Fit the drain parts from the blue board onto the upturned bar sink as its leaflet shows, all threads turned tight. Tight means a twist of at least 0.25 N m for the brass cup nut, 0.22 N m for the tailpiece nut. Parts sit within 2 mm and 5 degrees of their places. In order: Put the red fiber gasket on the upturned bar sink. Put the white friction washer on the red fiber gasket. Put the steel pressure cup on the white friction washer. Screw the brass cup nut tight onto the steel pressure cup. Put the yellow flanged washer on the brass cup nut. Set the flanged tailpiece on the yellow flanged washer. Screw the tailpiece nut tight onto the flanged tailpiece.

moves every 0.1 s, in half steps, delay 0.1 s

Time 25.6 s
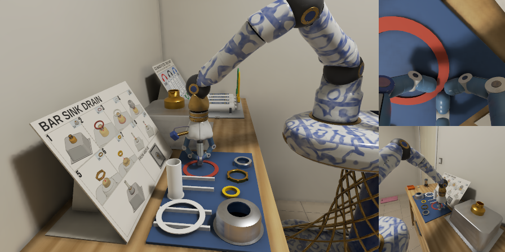C521 R507605430500600500497500600010t500484632i509507632m491507632e568493410

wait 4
R500500502
hold
Ri499496498m501497498
hold
hold
R500492500
R500486500
R500482500
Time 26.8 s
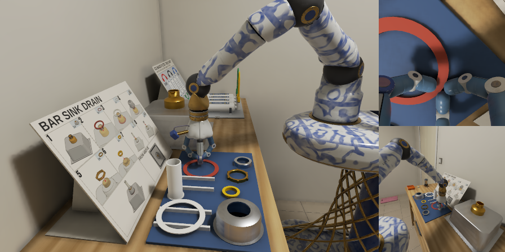C521 R507604430500600500497500600010t500484633i509507632m491507631e568492410

R500482500
R500482500t500505497m500497500
R500482500
R500488500
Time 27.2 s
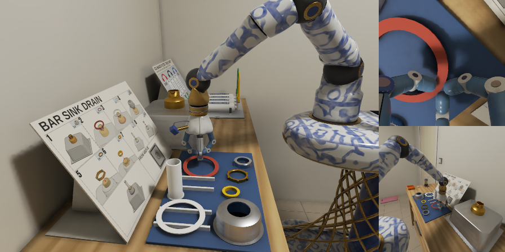C521 R507600430500600500497500600010t500483633i509506631m491506631e570490411

hold
hold
R500486500498502502500
R500474498i500497499
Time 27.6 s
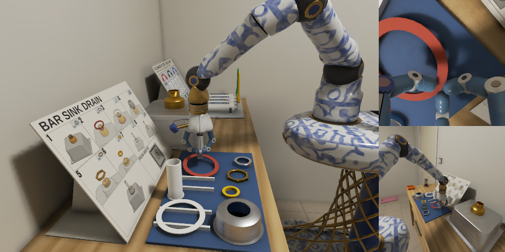C521 R507599430500600500497500600010t500483633i509506631m491506631e570489411

R500472492
R496476482
R494482469
R491488455
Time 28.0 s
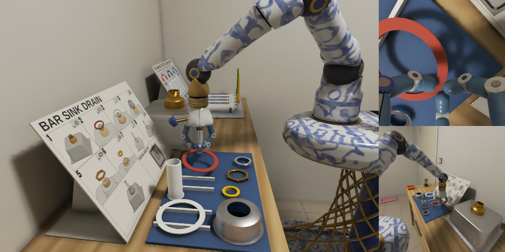C521 R507593427499600500498500600010t500483633i509506631m491506631e573487411

R492498449
R492508449t500506496i501497500m499497500
R491518457
R494526469
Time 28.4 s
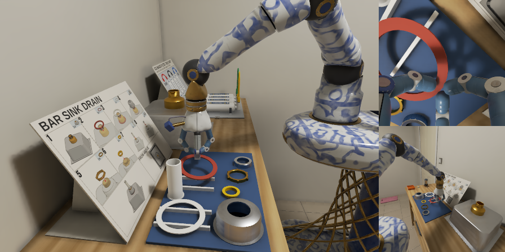C521 R505594417499600500498500600010t500483633i509506631m491506632e574489407

R498528482
R500526492
R500520498
R500516500
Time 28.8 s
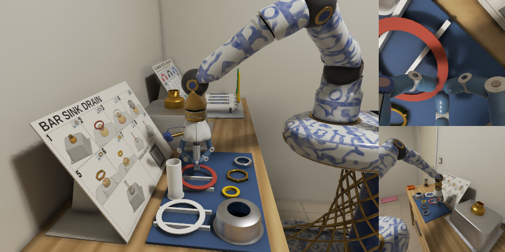C521 R504600413499600500498500600011t500483633i510506632m491506632e573493405

R500512500
R500508500
R500504500
R500502502t500504497i499498499m500498499
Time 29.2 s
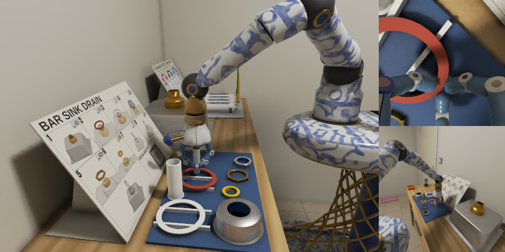C521 R504602413499600500498500600011t500484633i510506632m490507632e572494404

Rt500501499i500499499m500499499
Rt500499500i501500500m499500500
R500500500t500498500i501501500m499501500
Rt500497500i502501500m498501500
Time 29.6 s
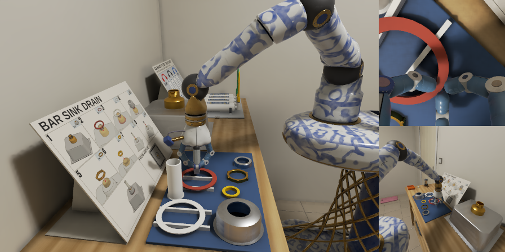C521 R504602413499600500498500600012t500483632i511506632m490507632e571494405

Rt500495500i506503500m494504500
Rt500492500i510505500m490505500
Rt500495500
hold
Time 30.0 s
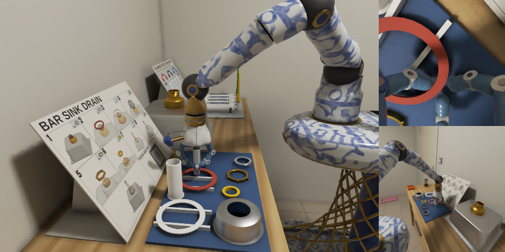C521 R504602413499600500498500600026t500477633i517510632m483510632e571495404

hold
hold
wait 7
R500486500500488500500e504496499
R500472500500470500500
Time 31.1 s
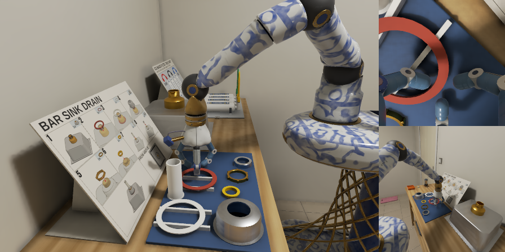C521 R504602413499600500498500600033t500475633i521512632m479512632e571495404

R502472498500438500500
R502476498502410500500
R499478496502398500500
R498480492502398500500
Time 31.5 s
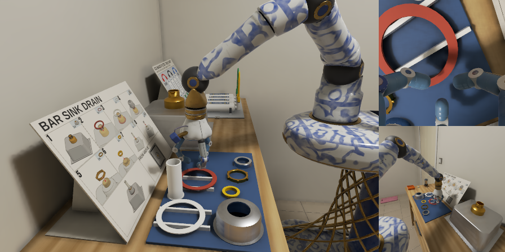C521 R504597413499600500455500589033t500475633i521512632m479512632e572490408

R500484490500396500500e496484523
R502488487500396500500
R503490483500396500500
R502494479502400500500
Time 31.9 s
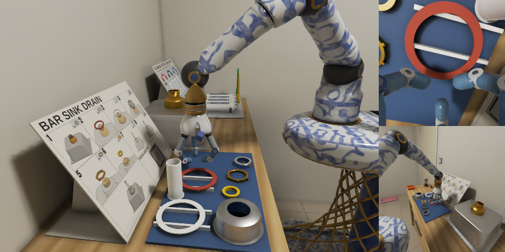C521 R504593411499600500405499532033t500475633i521512632m479512632e572486413

R500496471502414500500
R502500461500434500500
R502502461500462500500
R503504465
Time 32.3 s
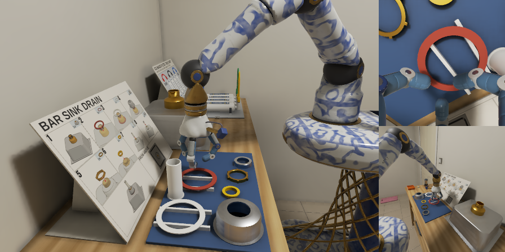C521 R504593405499600500405499468033t500475633i521512632m479512632e571485416

R502504479
hold
R500498500
hold
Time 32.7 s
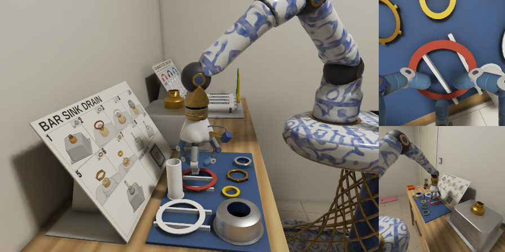C521 R505593400499600500407500463033t500475633i521512632m479512632e571486414

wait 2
Rt500498502i502501502m498501502
Rt500486511i512507511m487507511
Rt500468515i531518516m469518516
Rt500456512i541524512m459524512
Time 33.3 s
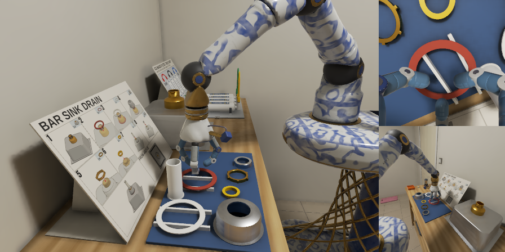C521 R505593400499600500407500463040t500472636i524514636m476514636e571486414

Rt500460504i537522504m463521504
Rt500473499i523514498m476514498
Rt500486498
Ri504502499
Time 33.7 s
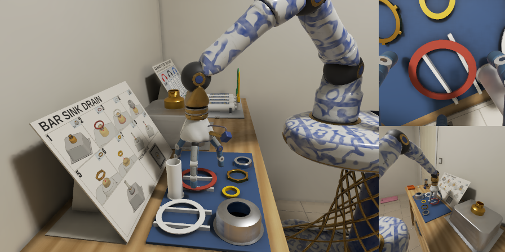C521 R505593400499600500407500463138t500424648i567539648m433539648e571486414

hold
hold
R500508500500496498500t500510500i495497500m505497500
R498518500500492498500t500512500i490494500m510494500
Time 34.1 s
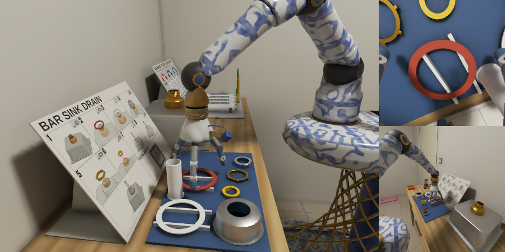C521 R505593400499600500407500463142t500418647i571541647m429541646e571486414

R496522503500492500500t500511499i490494500m510494500
R498522502500492500500t500500501i496498501m504498501
R500520500t500496500i500500499m501500500
R500518500t500499500i497498500m503498500
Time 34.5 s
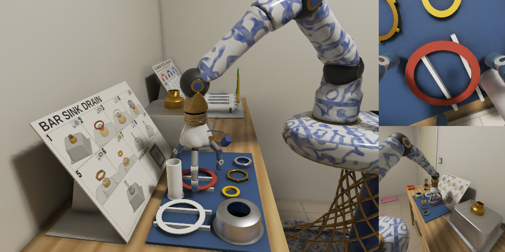C521 R504598400500600500409500458125t500430647i561535647m439535647e569488415

R500516500t500502499i497498499m503498499
R500510500t500505499i496498499m503498499
R500504500t500505500i496498500m504498500
Rt500504500i495497500m505497500
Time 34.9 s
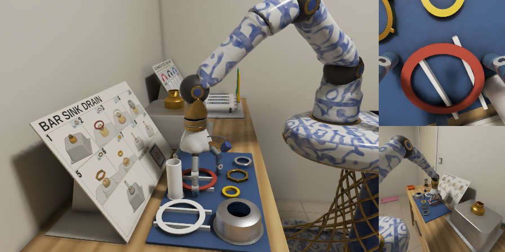C521 R504601400501600500410501457121t500429647i558534647m442534647e568490414

Rt500503500i495497500m505497500
Rt500503500i495497500m504497500
Rt500503500i495497500m505497500
Rt500504500i499499500m501500500
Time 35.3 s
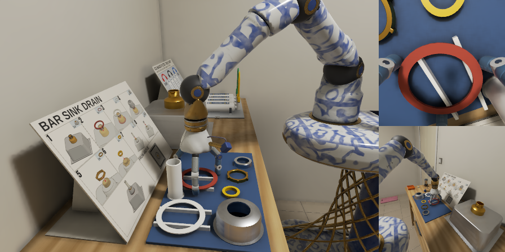C521 R504601400500600500410500457110t500434647i553531646m446531646e568490414

Rt500502500i496498500m504498500
Ri494497501m505497501
Rm506497501
Rt500503501
Ri495497500m505498500
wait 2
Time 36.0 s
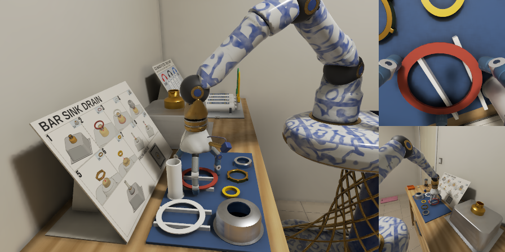C521 R504601400500600500410500457108t500435647i552530647m448530647e568490414

R500490500e503490495
R500474500e503474495
R500460500e502460498
R500456500e500456500
